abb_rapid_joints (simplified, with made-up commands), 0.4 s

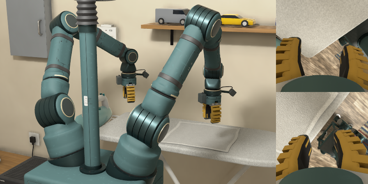R joints 2 18 -6 115 -25 47 56, 478 -275 1020, 0 0 -100, -72 -69 0, 38. L joints 2 31 16 101 -33 58 -18, 545 132 1042, 0 0 -100, -77 -64 0, 59. Torso joints 115. Camera -1028 -663 1521, 87 42 -25, 43 -90 -1
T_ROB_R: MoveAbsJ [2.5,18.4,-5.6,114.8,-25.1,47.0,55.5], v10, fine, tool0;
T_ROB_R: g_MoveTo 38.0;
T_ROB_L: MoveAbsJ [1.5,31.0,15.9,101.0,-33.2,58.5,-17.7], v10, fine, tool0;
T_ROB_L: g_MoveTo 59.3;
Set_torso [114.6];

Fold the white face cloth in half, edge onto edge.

T_ROB_R: MoveAbsJ [3.3,22.7,-11.2,114.3,-23.4,41.1,71.2], v150, fine, tool0;
T_ROB_R: g_MoveTo 36.2;
T_ROB_L: MoveAbsJ [-5.3,38.1,19.7,107.2,-40.1,52.3,-18.0], v300, fine, tool0;
T_ROB_L: g_MoveTo 57.8;
